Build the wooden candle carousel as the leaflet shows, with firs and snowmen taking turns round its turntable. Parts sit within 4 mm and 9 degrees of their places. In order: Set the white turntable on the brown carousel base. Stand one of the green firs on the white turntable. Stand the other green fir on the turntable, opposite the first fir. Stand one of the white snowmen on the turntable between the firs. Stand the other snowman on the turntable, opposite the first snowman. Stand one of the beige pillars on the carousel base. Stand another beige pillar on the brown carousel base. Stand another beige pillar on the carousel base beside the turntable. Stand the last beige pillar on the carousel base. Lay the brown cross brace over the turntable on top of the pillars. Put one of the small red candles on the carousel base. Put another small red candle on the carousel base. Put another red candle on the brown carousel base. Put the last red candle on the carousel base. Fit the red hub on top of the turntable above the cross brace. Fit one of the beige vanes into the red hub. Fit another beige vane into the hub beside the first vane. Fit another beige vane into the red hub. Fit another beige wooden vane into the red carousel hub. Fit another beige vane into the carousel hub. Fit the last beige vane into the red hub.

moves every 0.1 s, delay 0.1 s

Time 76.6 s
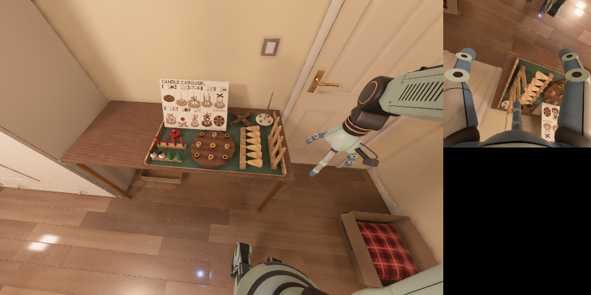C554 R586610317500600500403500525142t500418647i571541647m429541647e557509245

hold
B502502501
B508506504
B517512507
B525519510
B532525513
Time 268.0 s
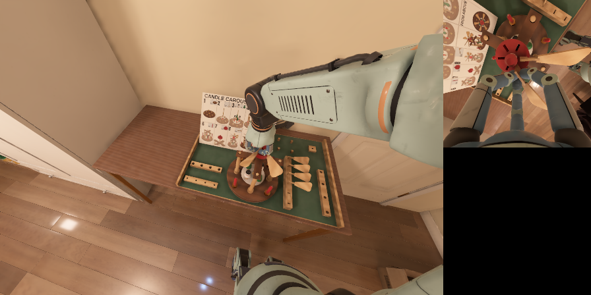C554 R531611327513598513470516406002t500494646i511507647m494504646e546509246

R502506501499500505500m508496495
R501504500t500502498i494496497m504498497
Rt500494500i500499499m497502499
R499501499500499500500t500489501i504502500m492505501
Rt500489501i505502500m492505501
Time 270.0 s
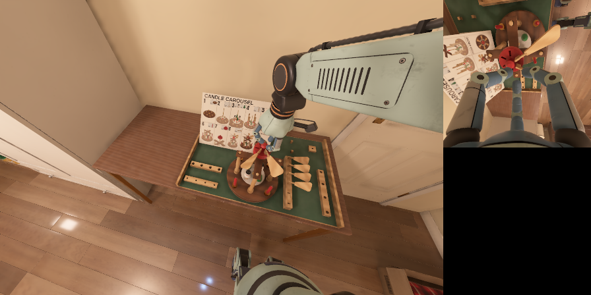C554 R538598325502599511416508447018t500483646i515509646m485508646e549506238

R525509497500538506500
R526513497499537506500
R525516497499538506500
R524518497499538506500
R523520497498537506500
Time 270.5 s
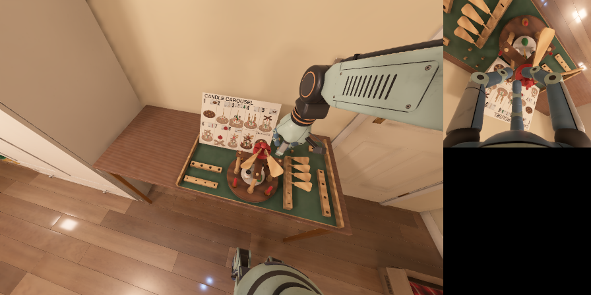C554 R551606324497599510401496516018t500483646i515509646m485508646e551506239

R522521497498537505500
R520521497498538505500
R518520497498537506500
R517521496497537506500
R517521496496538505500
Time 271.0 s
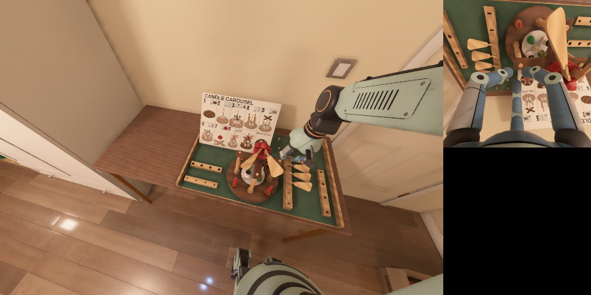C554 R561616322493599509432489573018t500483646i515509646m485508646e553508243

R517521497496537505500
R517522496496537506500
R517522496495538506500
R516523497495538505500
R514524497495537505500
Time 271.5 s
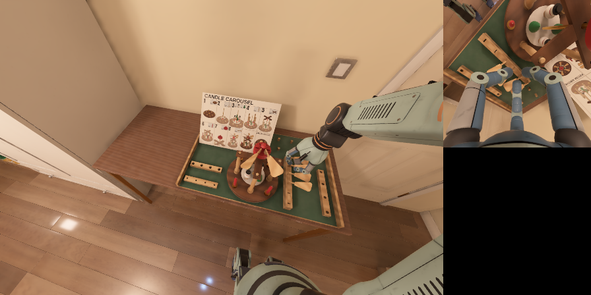C554 R571629320487599506506494600018t500483646i515509646m485508646e558511252

R513525497494537504500
R513526498494537504500
R512528498494537504500
R512529498494537503500
R511530498494537503500
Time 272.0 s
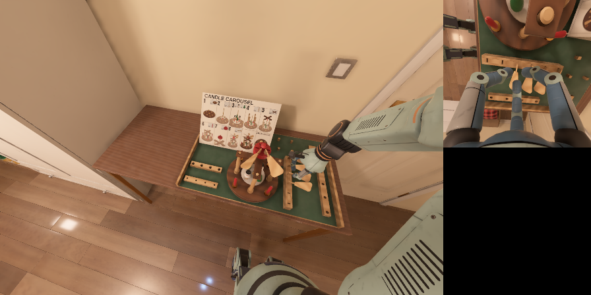C554 R577643318484599505565507576018t500483646i515509646m485508646e563516260

R510530498494536503500
R510530498494532502500
R507528499496525502500
R504523499498514501500
R502517499
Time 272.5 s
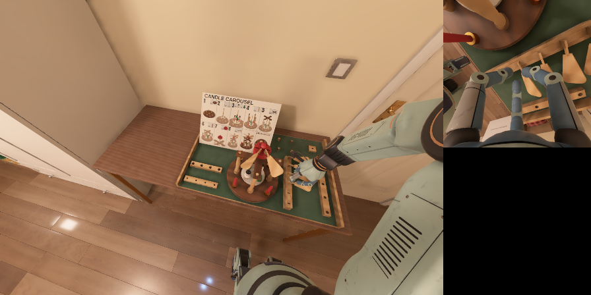C554 R582660317482598505595517527018t500483646i515509646m485508646e571526272

R500509500
R499502500500500500500
hold
R500500500
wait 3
R500507500
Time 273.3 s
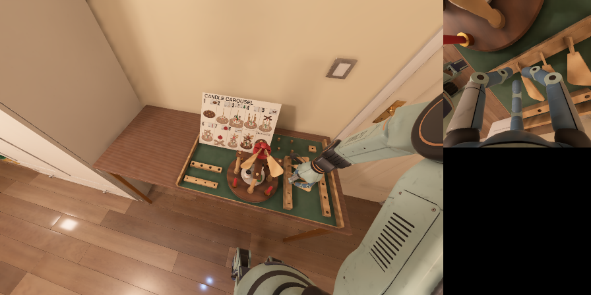C554 R582662317482598505595516526018t500483646i515509646m485508646e572527273

R500514501
R500516501
R500515500t500505500i496497500m504498500
R500510500
Rt500505500i496497500
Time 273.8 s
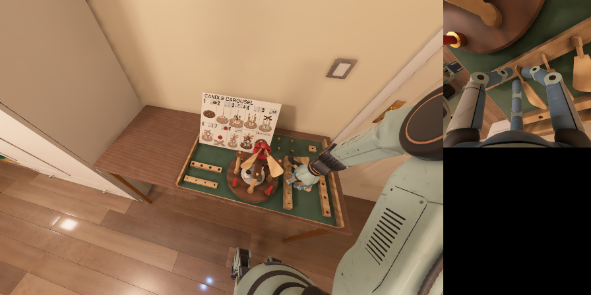C554 R582669317482598504595517526015t500485647i514508647m486507646e574531277

R500501500t500505500i495497500m504498500
Rt500505500i499500500m504499500
Rt500505500i500500499m505499500
Rt500505500m505498500
Rt500504500m505498500
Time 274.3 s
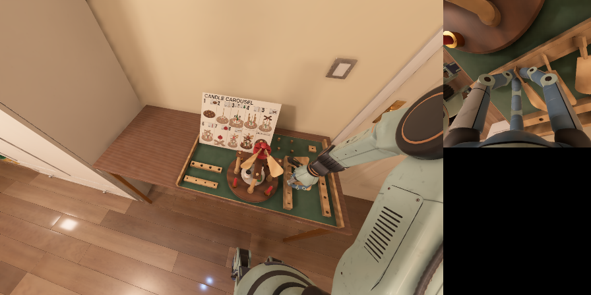C554 R582669318482598505595516527006t500492647i513507647m491504647e574532278

Rm505498500
Rt500504497i494497497m505498496
Rt500508495i489494495m509495493
Rt500510494i486492493m512493491
Rt500509495i489494494m510495493
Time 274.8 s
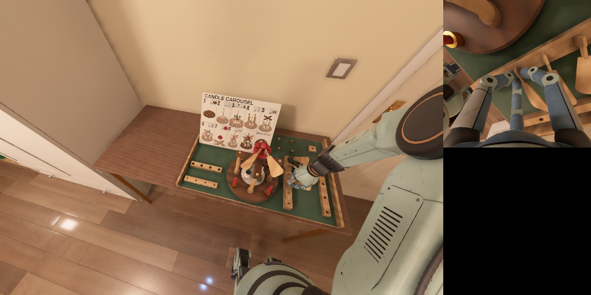C554 R582670318482598505595516526002t500494647i512507646m493504646e574532278

R501499500t500507496i492495495m508496495
R501493500
R500486500500499500500i491495495
R499477500501493499500t500508495i490494494m509495494
R496469501501486498500t500506497i492495496m508496496
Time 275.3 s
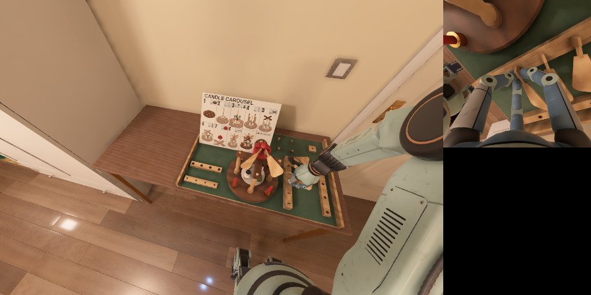C554 R582665318482598504594516528001t500494646i511507646m494504646e572528274

R494464502501477497500
R492463502501469496500t500507496i491494495m508495495
R490464503501466496500t500508496i490494494m509494494
R488465503500466497500t500509495i488493493m511494493
R486465503499465498500
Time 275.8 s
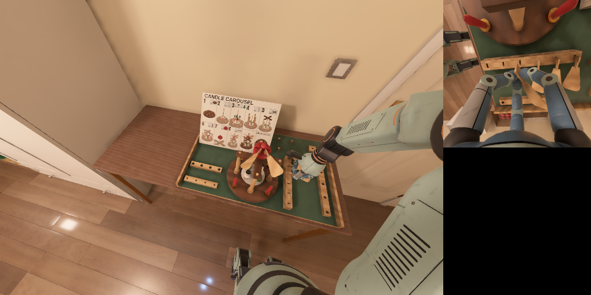C554 R578646319487599499569509572001t500494646i511507646m494504646e564518264

R485466504499465498500
R484468504498466498500t500509495m511493493
R482469505498466499500
R481471506497466499500
R480471507497465500500
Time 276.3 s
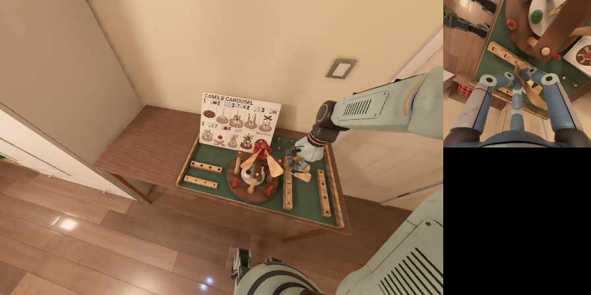C554 R569628321494599491510510599001t500494646i511507646m494504646e557514258

R478472508496465501500
R477472508496465502500
R476474509496466502500
R474474510496466503500
R472475510495466503500
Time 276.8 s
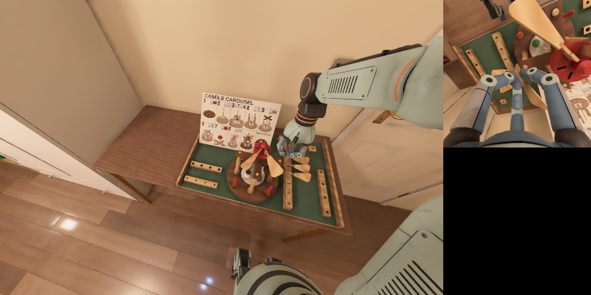C554 R557612325501598483447515583001t500494646i511507646m494504646e552513258

R472475510495466504500
R471476511495466504500
R471479511494467505500
R471482511494466506500
R473488511493466506500
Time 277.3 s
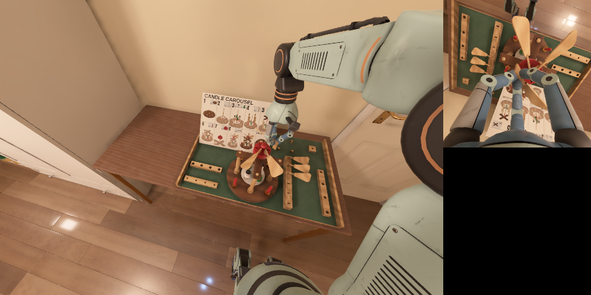C554 R543600330506597477409515538001t500494646i511507646m494504646e547515262

R476495510492465506500
R480505509492467506500
R487515507493473505500
R492522505494480504500
R496521503497489502500
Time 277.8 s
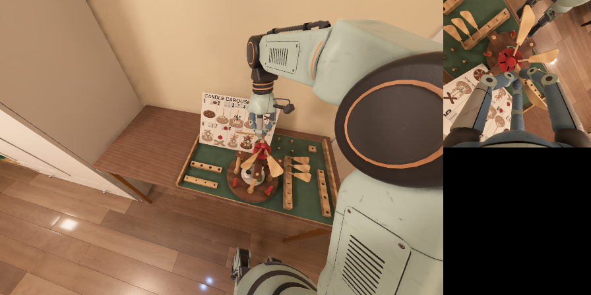C554 R531600335513594469403506477001t500494646i511507646m494504646e541522271

R499516501t500508496i490494494m509495494
R500508499t500506497i492495496m507496496
hold
R500500500
hold
